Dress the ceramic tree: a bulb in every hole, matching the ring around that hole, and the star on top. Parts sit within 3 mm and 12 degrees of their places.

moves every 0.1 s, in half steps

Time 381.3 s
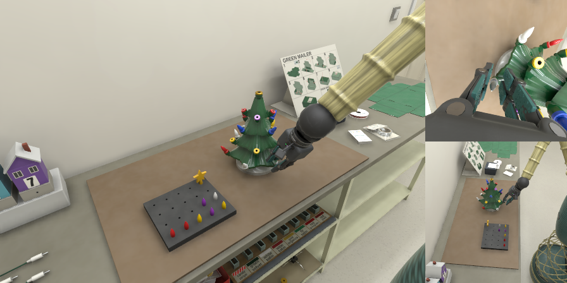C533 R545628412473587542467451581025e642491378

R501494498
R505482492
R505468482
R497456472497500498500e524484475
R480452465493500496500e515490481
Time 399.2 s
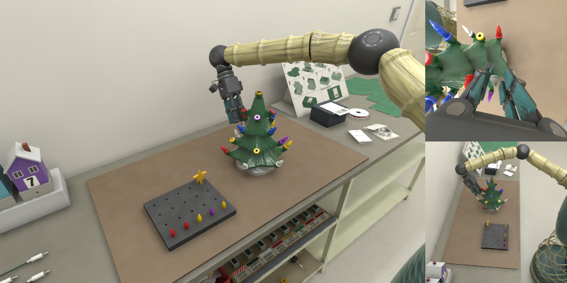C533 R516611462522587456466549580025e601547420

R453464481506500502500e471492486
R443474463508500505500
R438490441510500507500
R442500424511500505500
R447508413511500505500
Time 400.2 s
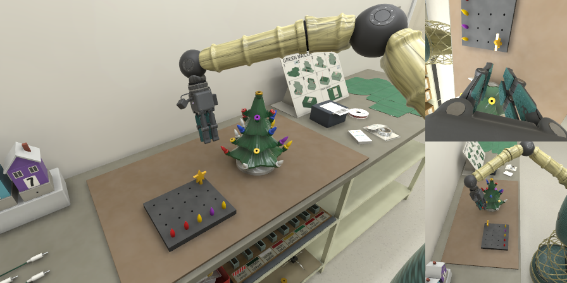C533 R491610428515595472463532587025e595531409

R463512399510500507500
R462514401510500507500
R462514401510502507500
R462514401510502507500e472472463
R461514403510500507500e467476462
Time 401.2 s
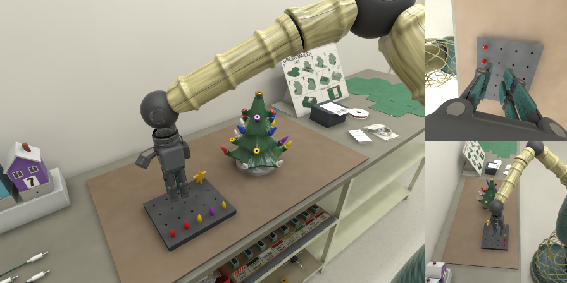C533 R468619372504600493461508592025e576516384

R464528419510500507500e455490449
R472526436508500505500
R481518459505500503500
R490510475
R496504488
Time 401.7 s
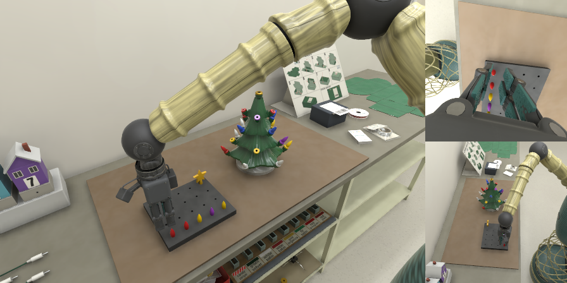C533 R461625357500600500460500592025e567514374

R499502497
hold
hold
hold
R501526498502500501500
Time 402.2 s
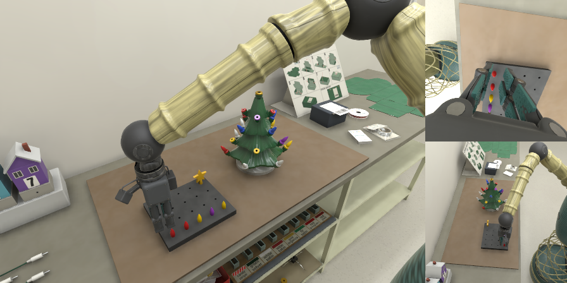C533 R461626357500600500460500592025e567514374

R499552497
R498562499
R499554502
R502538501
R501520498e493512507
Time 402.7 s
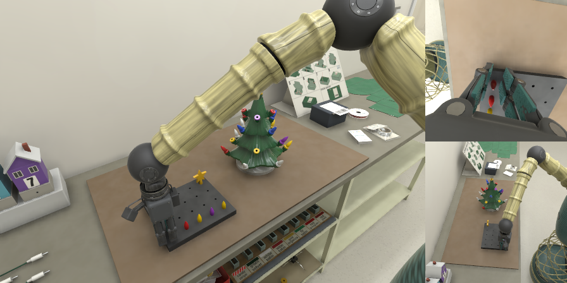C533 R461639356500600500460500592025e562518374

R500508500
R500502500
hold
R501498498500500500475
R500500500
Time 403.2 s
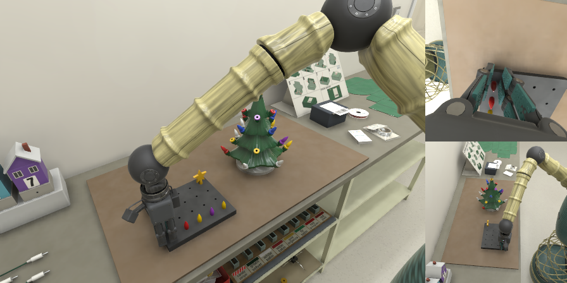C533 R461640356500600500460500592012e562519374

hold
hold
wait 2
R500484500
R502466501
R507446512499500497500
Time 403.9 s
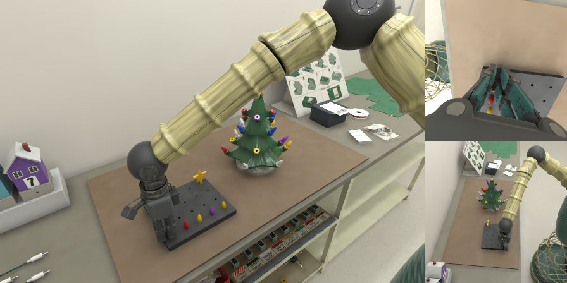C533 R461636357500600500460500592011e563518374

R514434523499500494500
R524428544497500491500
R533430560496500488500
R540436574497500486500e542496535
R545442582498500484500
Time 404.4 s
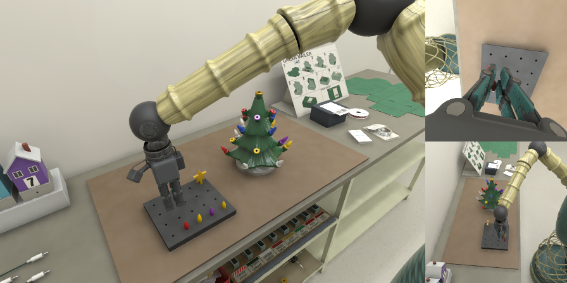C533 R468618369508600498461505592011e574513380

R546448587497500483500
R548450591497500483500
R550452592497500483500
R548452591499500483500e527504525
R548454591499500483500
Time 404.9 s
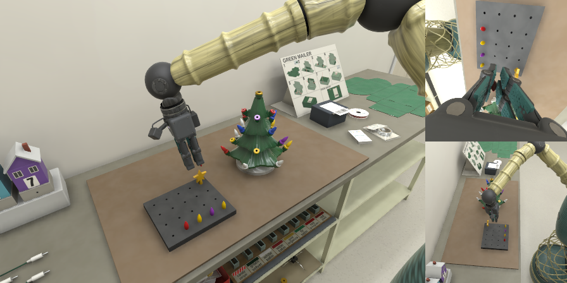C533 R482605393522597495462513591011e583514387

R547456593497500483500
R547456593497500483500
R549456594499500483500
R549458594499498483500e510514518
R550460595498498484500e509518523
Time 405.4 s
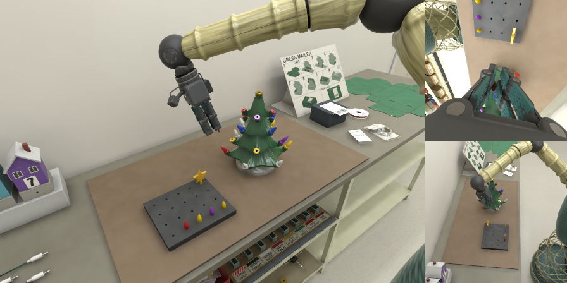C533 R493594416534594492464521591011e588516393

R554470593497500483500e509520523
R559478586498500484500
R552490570500500486500
R544496553499500487500e501504503
R529500533e493496493
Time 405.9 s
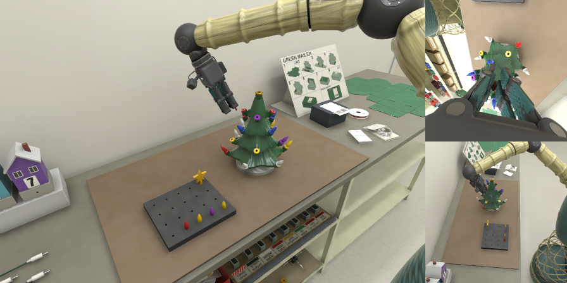C533 R508587438546588490467528590011e590519397

R516500520501498496500e493490488
R507500507e494494491
hold
hold
hold
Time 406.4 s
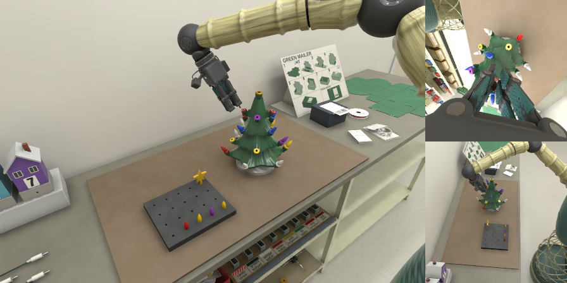C533 R511587441549587490468529590011e589518395

hold
R503502499
R506504502
R509504501
R509504501
R509506501
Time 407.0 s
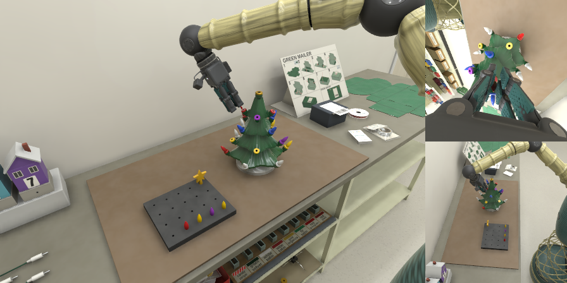C533 R512588441549587490467529590011e591518396

R507508500
R506510499
R504510498
R506512499
R506510499
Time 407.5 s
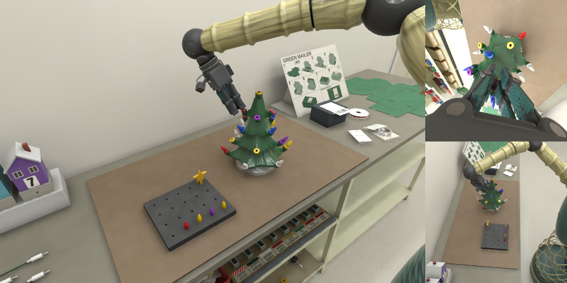C533 R514591441549586490468529590011e592518396

R503506499
hold
hold
R500500500500500500513
hold
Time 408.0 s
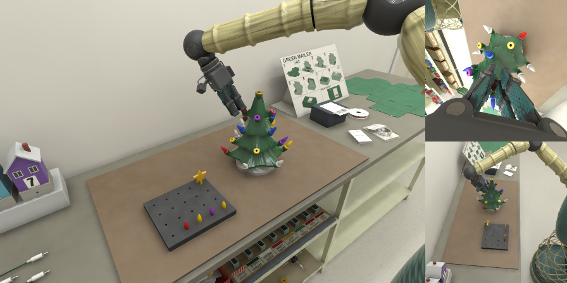C533 R515592441549587490468529590015e593518397

hold
hold
R498496499
R490484501
R479472499
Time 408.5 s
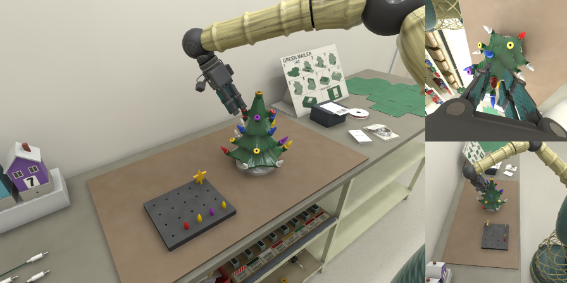C533 R514590441549587490468529590025e592518396

R467464488501500503500
R456468472501500506500
R448480454503500509500
R447496439504500512500e490486482
R448512426503500514500
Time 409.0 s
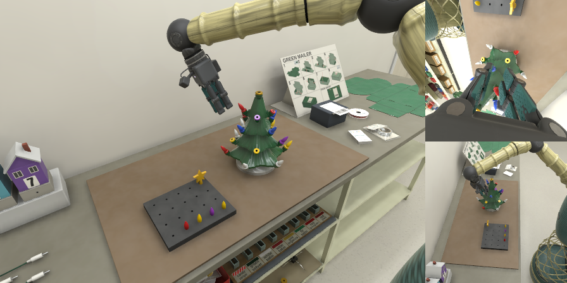C533 R501585430542590492465524591025e587515391

R453528419502500516500
R456538414502500516500
R457542412503500517500
R460546414503502517500e502488487
R463548414502502516500
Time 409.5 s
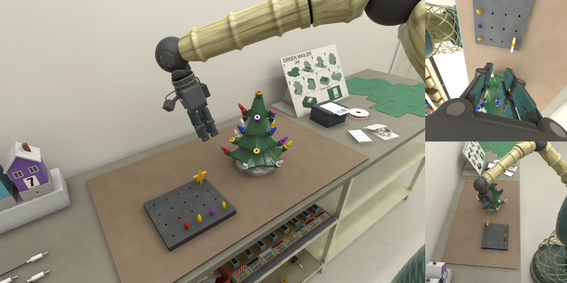C533 R489596408529595495463516591025e586511386

R465550415501500517500
R465548415502500518500
R466550413503500517500
R466552413502500516500
R465552415502500516500e482496484
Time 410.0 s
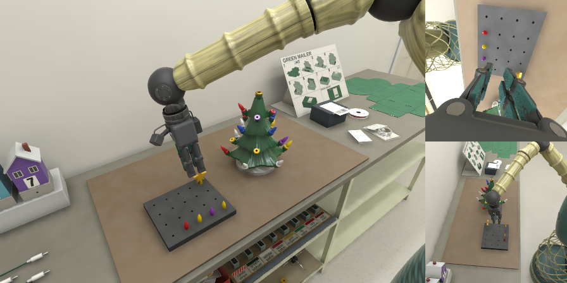C533 R480609385515599497461509592025e582508380

R466552416502500516500e480498482
R466554416503500517500e475498476
R468554424503500517500e474498474
R473546439501500513500
R480536454501502510500
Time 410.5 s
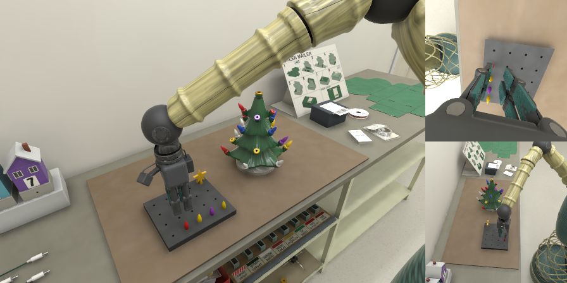C533 R471623365503600500460501592025e575508373

R488524471500500507500
R494514484499500504500
hold
hold
hold
hold
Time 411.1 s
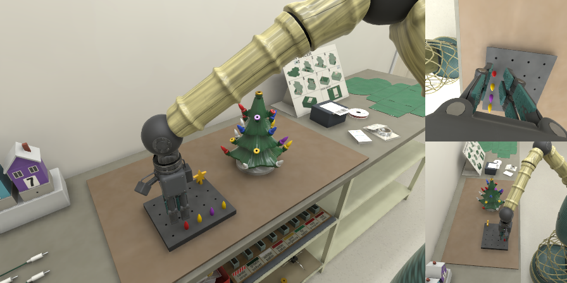C533 R470625362500600500460500592025e573508372

hold
R499526497
R499550497
R498562499
R500556500
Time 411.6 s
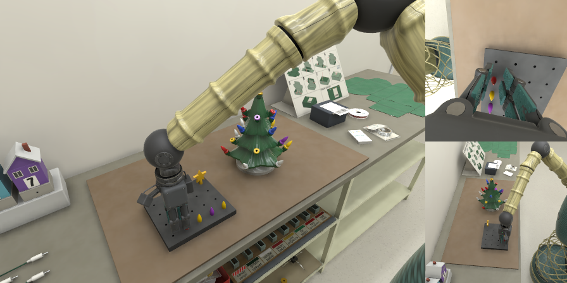C533 R470635362500600500460500592025e570511372

R503538499
R501520498
R500508500
hold
hold
